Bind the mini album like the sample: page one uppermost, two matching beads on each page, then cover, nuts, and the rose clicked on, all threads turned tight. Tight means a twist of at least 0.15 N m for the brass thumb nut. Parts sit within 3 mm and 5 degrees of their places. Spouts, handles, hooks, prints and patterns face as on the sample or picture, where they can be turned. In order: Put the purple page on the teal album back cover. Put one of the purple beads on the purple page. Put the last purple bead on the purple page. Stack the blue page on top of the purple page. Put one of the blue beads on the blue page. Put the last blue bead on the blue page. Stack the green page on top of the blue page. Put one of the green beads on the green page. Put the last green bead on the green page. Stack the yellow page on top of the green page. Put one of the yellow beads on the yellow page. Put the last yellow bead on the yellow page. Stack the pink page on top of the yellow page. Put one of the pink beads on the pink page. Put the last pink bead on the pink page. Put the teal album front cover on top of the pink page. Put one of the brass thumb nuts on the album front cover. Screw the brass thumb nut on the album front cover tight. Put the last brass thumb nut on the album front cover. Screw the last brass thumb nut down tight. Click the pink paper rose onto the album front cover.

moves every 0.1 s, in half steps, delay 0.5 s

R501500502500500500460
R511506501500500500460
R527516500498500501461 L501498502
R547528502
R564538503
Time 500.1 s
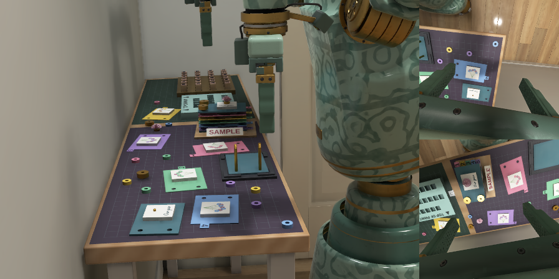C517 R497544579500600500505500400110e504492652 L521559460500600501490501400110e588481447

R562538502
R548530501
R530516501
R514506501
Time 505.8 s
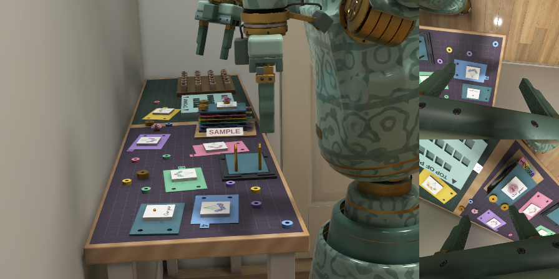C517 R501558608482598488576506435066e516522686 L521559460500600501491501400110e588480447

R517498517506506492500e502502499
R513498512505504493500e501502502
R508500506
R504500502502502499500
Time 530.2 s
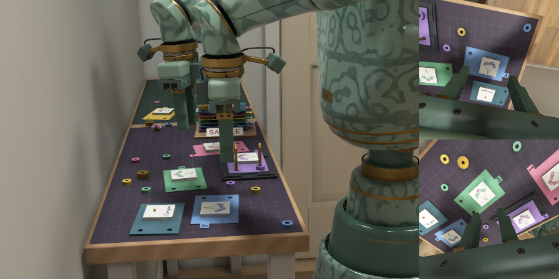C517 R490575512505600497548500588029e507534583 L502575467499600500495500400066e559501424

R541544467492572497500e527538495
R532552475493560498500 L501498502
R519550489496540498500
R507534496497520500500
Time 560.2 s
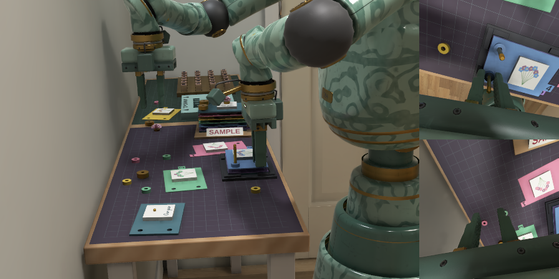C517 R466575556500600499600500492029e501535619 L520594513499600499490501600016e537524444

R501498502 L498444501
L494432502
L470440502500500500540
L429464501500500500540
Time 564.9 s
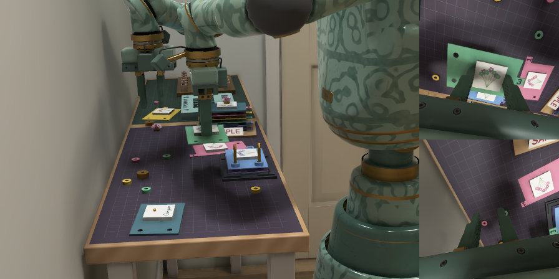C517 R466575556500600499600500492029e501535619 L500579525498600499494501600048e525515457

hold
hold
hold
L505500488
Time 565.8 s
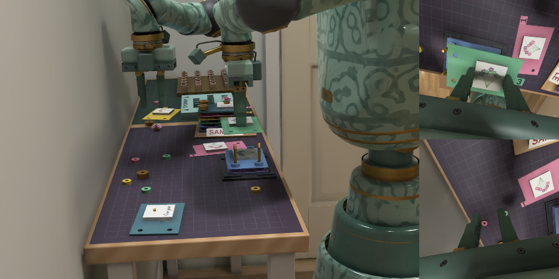C517 R466575556500600499600500492029e501535619 L513579534499600499498501600048e522514462

L502512499
L501512502
hold
hold
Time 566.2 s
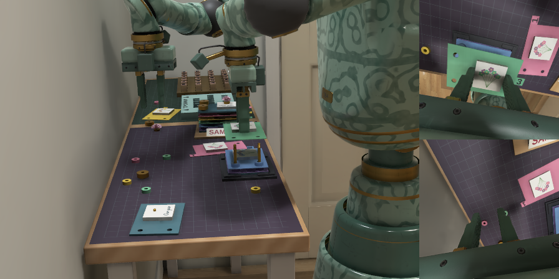C517 R466575556500600499600500492029e501535619 L514581528499600499498501600048e525516457

hold
L500512500
L500524500
L503532500
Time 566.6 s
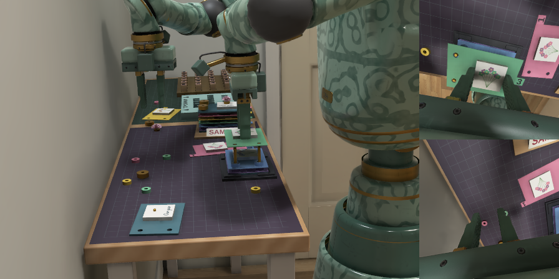C517 R466575556500600499600500492029e501535619 L514584527499600499498501600048e526518457

L502532499
L502526499
L500516500
L500508500
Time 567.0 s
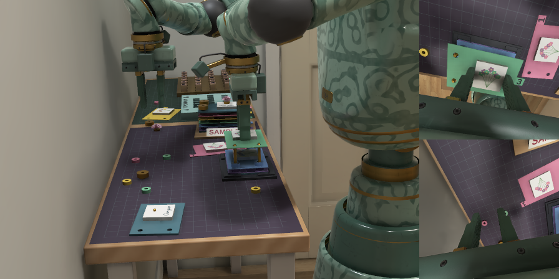C517 R466575556500600499600500492029e501535619 L514586527499600499499501600048e526520457

hold
hold
L501500502500500500511
hold
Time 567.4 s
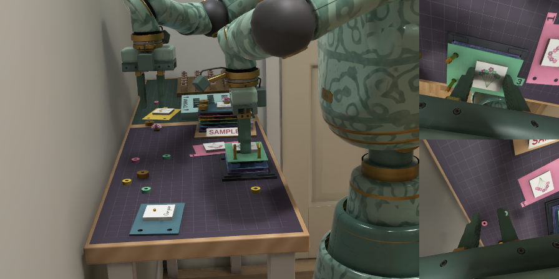C517 R466575556500600499600500492029e501535619 L514592527499600499498501600048e527524457

hold
hold
hold
hold
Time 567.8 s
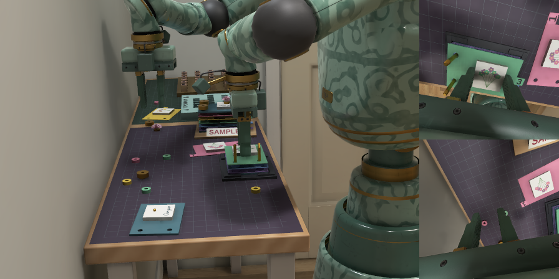C517 R466575556500600499600500492029e501535619 L514592527499600499498501600050e527524457

L502486499
L500466500
L493448498500496500500
L484440490500488500500
L459450474500470500470
L425470454500448500500
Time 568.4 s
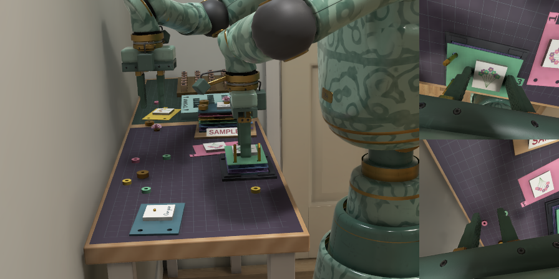C517 R466575556500600499600500492029e501535619 L514592527499600499499501600059e527523457

R505500490 L404486438500432500500
R512500477 L397496433500428500500
R521502458 L394498433500426500500
R528508441 L395504434500426500500
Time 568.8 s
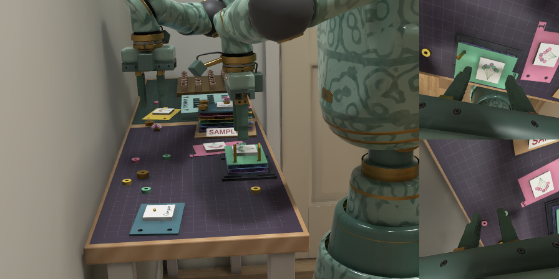C517 R466575556500600499600500492029e501535619 L510581525499600499488501599044e526515455

R528528441 L398512435498428501500
R522552455 L404526438498432501500
R513560475 L425536451500444503500
R506550489e519534486 L457542471500466503500
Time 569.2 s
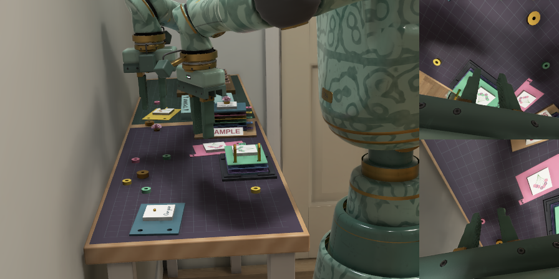C517 R469576551500600499600500492029e500535616 L489579512500600499441501580029e528511451

R503530497 L481534487498484501500
R503512500 L495518497498494501500
hold
hold
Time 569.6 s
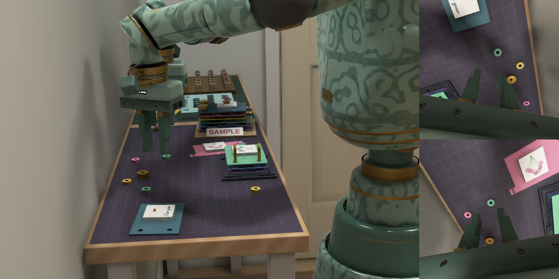C517 R473585542500600499600500492029e503539608 L469584499501600500410501544029e525514455

hold
R500514500 L501500502
R500528500
R501538502
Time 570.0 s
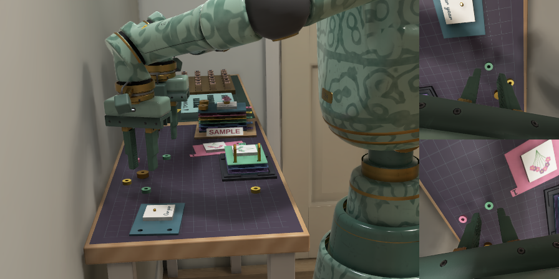C517 R473589541500600499600500492029e505542607 L466588498500600500407500536029e525516457

R501542502
R500536500
R502526499
R502512499
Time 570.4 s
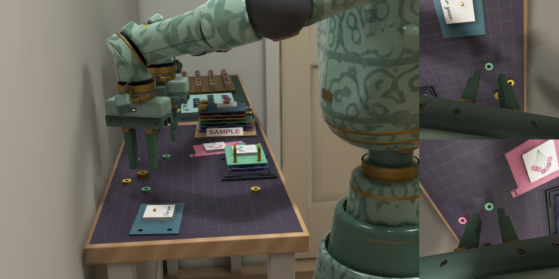C517 R473592541500600499600500492029e506544607 L466588498500600500407500536029e525516457

hold
hold
R501498502500500500484
hold
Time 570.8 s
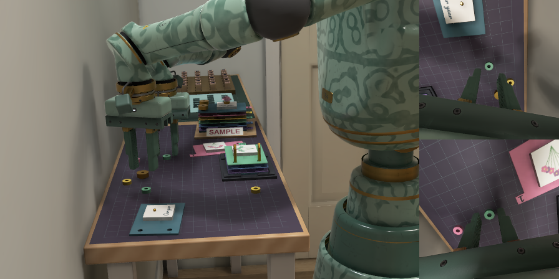C517 R473599541500600499600500492029e508547606 L466588498500600500407500536029e525516457

hold
R500500500
hold
R500500500500500500496
hold
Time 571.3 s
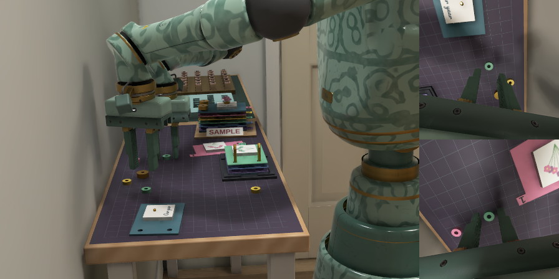C517 R473600541500600499600500492016e508547606 L466588498500600500407500536029e525516457

hold
R502474499
R506448498
R519422489
R534412478500502500500
R556418464
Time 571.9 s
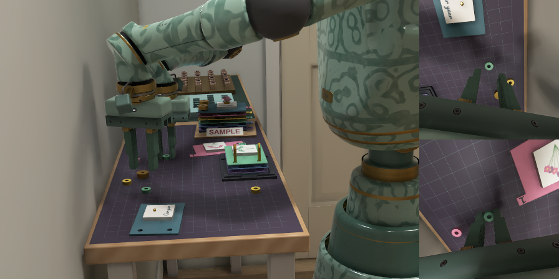C517 R473600541500600499600500492016e508547606 L467588498500600500407500536029e525516457

R574438454
R588460445502502499500
R594478440e502488453
R596490440e511496448
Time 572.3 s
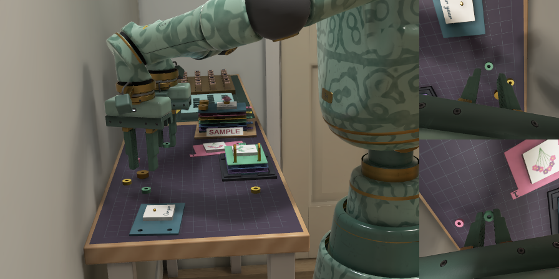C517 R476588540500600499600500492016e504542607 L466588498500600500407500536029e525516457

R596496440499502498500e514498446
R596498440499504498500e515496442
R592500444e520498440
R573498456e518498450
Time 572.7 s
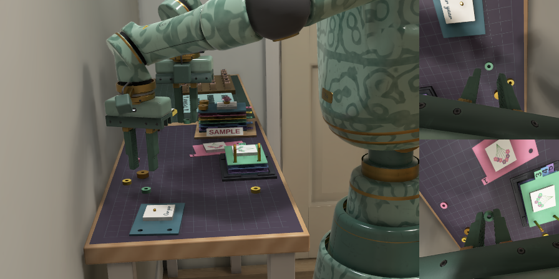C517 R491577530499600499599501490016e502536600 L466588498500600500407500536029e525516457

R552498468
R528500484
hold
hold
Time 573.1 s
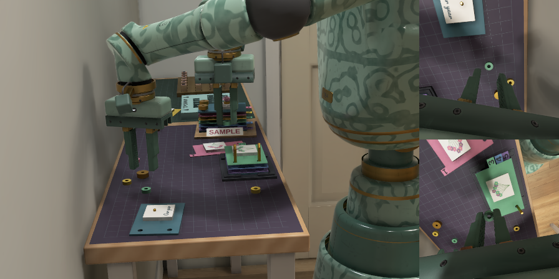C517 R511576517500600499599500488016e506536588 L467588498500600500407500536029e525516457

hold
R503510500
R506522500
R506530500
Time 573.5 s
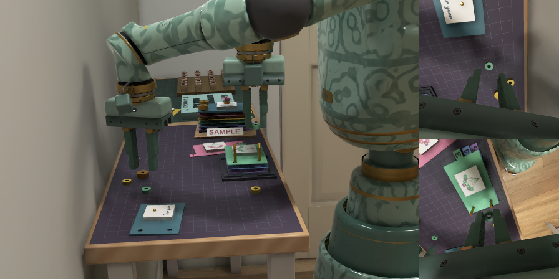C517 R521576512500600499599500488016e508535583 L466588498500600500407500536029e525516457

R504528502
R501522502
R500514500
R500510500
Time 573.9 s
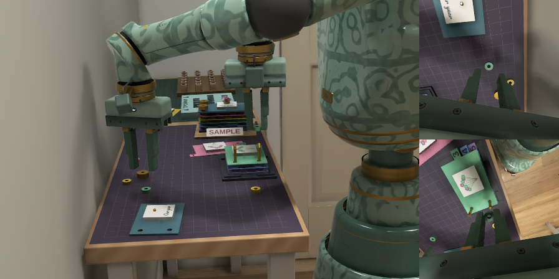C517 R521579512500600499599500488016e509537583 L466588498500600500407500536029e525516457

R501508502
R501506502
hold
hold
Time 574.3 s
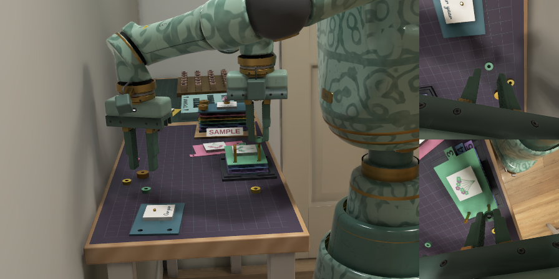C517 R521583512500600499599500488016e510540584 L466588498500600500407500536029e525516457

hold
R502510499 L501512502
R500522500 L501528502
R501530502e517524501 L503540500
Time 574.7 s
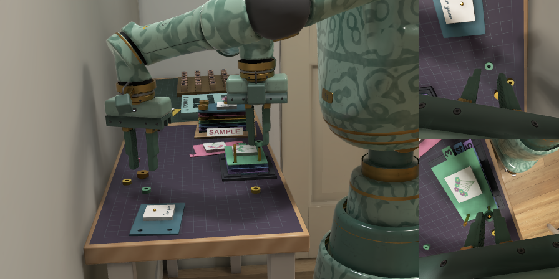C517 R521585512500600499599500488016e511541584 L466588498500600500407500536029e525516457

R501532502 L500542500
R502526499 L501536502
R500516500 L501526502
R500506500 L500512500
R501502502 L500504500
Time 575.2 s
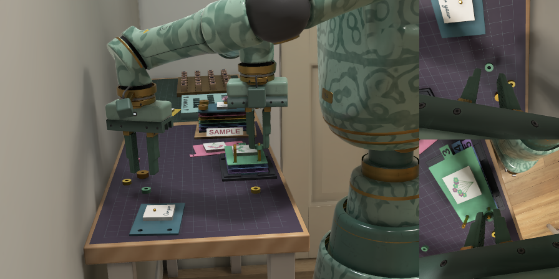C517 R521588512500600499599500488016e513544584 L467592498500600500407500536029e525519458

hold
L503498500500500500484
L500498500
L500498500
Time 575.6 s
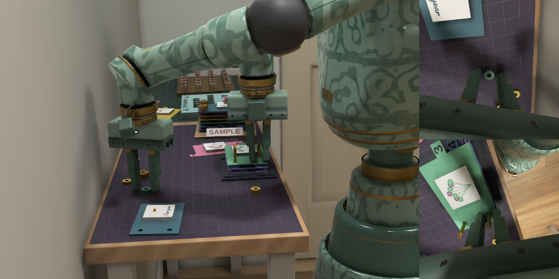C517 R521593512500600499599500488016e514547584 L467599498500600500407500536029e525523460

hold
hold
L500500500500500500496
hold
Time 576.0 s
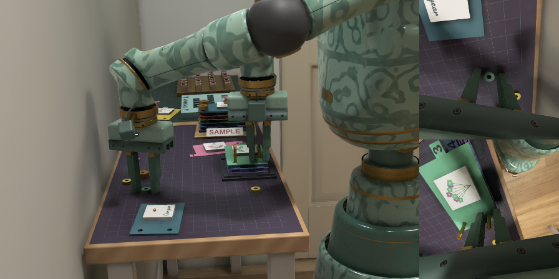C517 R521593512500600499599500488016e514547585 L466599498500600500407500536015e525523460

hold
R500500500500502500510
R500500500500502500509
hold
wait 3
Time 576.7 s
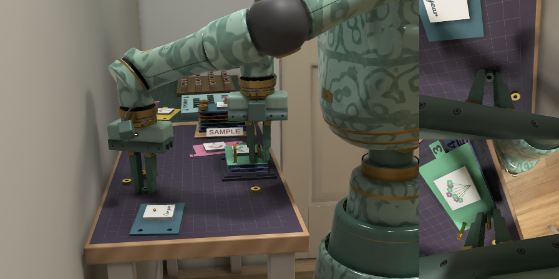C517 R521593512500600499599500488018e514547585 L466599498500600500407500536016e525523460

R501496502 L501496502
R501478502 L501480502
R500456503 L503458500
R495444510500504500500 L511432504
R490446525500510500540 L521418509
R476460555500520500540e465476549 L539418517
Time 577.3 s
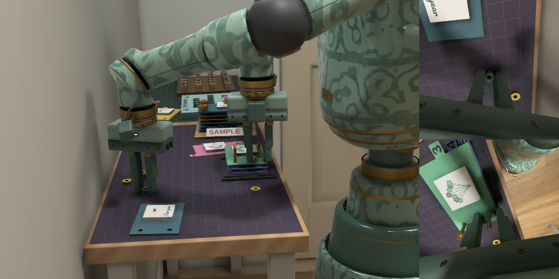C517 R521593512500600499599500487025e514547585 L466599498500600500407500536016e525523460

R463478582500530500533e465486578 L559432525
R458492595502536499500e468490594 L576452529
R458496598502538499500e476492598 L586470532
R458498598502538499500e483492599 L593486533
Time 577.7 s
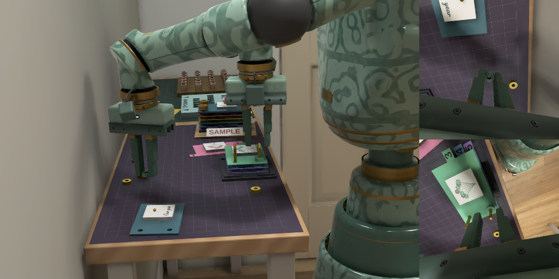C517 R520583514500600499599500484033e509540586 L469587499499600500407499536016e526516456

R456500599502538499500e490490601 L594494535499498498500
R455502600503538500500e498490602 L592500536
R456500599501538502500e506490598 L587500533
R458500598500536500500e513490597 L569500525
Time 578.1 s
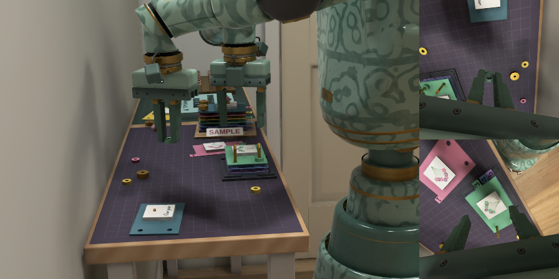C517 R512580532500600498592500461066e503538605 L483576504499600500407499536016e529508449

R458500598502536499500e519488595 L550500518502500499500
R458500598502536499500e525486590 L525500510
R458500598500536500500e529486586
R458500598501538502500e533484580
